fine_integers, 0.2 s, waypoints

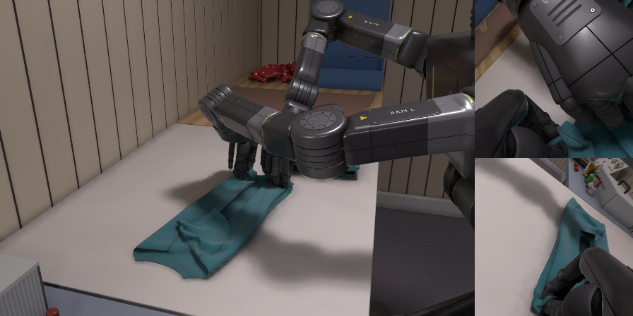R 428 -25 20, 3 7 -100, 41 91 8, 0, tips 15 41 124, 21 52 126, 5 53 124, -13 48 122, -28 49 109. L 528 -72 19, 3 5 -100, 41 91 6, 0, tips 16 -36 125, 22 -53 126, 3 -50 127, -12 -47 122, -28 -49 109. Base. Camera 437 944 479, 10 -92 -38, -99 -10 -1
42797,-2517,2033,6509,30556,1190,0,1477,4135,12438,2146,5175,12583,546,5294,12448,-1275,4775,12215,-2799,4881,10928,52754,-7186,1926,6493,30553,914,2,1620,-3641,12509,2162,-5287,12642,281,-5000,12709,-1237,-4736,12161,-2800,-4892,10937,0,0,0

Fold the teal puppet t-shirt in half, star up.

42245,-3629,4475,6563,30575,1097,0,2179,8556,9572,1842,2604,11182,438,4117,11839,-1253,4638,12170,-2789,4877,10928,52254,-8144,4386,6410,30558,924,0,2216,-8433,9608,1787,-2361,11131,573,-3399,11779,-1220,-4735,12115,-2792,-4888,10937,-1,1,0
